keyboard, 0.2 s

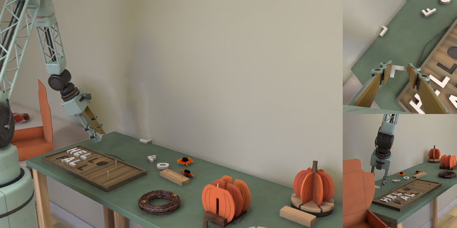R -388 669 1956, 43 88 19, -19 30 -94, 53. Camera 760, -1 28 96, 100 3 0

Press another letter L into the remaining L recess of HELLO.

> d1 s15 i3 e16 j5 x10
